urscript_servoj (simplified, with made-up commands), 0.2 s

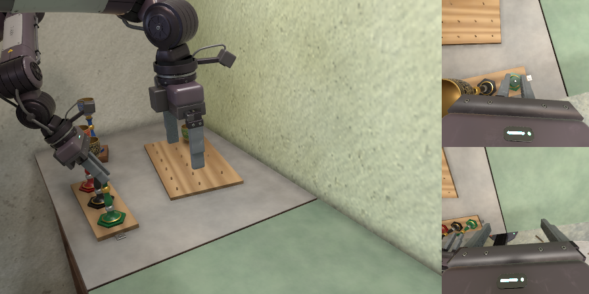R joints 147 28 -144 87 -75 49 132, 526 -264 1111, 0 0 -100, 0 -100 0, 110. L joints 120 19 -111 131 -67 -17 7, 415 19 958, 51 -12 -85, -23 -97 0, 21. Torso joints 688. Base. Camera 320 -886 1406, 37 83 -42, 90 -43 -6
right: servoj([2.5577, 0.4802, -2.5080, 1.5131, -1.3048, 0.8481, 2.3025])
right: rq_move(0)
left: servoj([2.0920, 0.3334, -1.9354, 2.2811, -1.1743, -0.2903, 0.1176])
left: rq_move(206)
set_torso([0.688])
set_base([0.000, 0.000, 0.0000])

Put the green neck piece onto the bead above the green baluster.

right: servoj([2.5568, 0.4791, -2.5085, 1.5112, -1.3049, 0.8491, 2.3015])
left: servoj([2.0893, 0.3324, -1.9385, 2.2801, -1.1727, -0.2934, 0.1165])
left: rq_move(181)
set_base([0.000, 0.000, 0.0001])
